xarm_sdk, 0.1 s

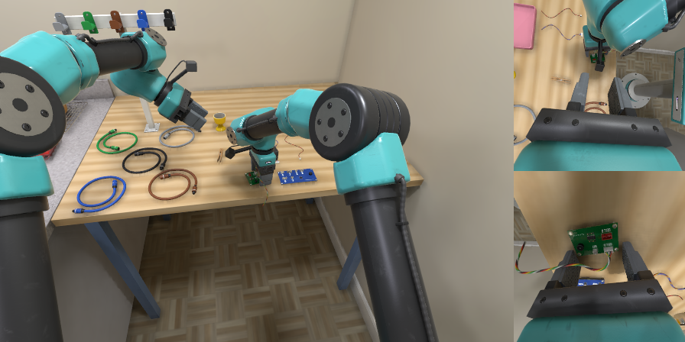R 699 -41 15, -2 4 -100, 95 31 0, 68. L 694 128 228, 1 -74 -67, -100 -2 1, 34. Camera 54 -3 608, 74 -3 -67, -4 -100 0
right.set_servo_cartesian([699.5, -40.7, 14.8, -179.8, -2.3, 108.0])
right.set_gripper_position(619)
left.set_servo_cartesian([694.5, 128.0, 228.2, 179.5, -47.6, -88.7])
left.set_gripper_position(307)

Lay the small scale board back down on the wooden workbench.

right.set_servo_cartesian([699.4, -40.7, 15.0, -179.8, -2.3, 108.0])
right.set_gripper_position(655)
left.set_servo_cartesian([694.5, 128.1, 228.2, 179.4, -47.6, -88.6])
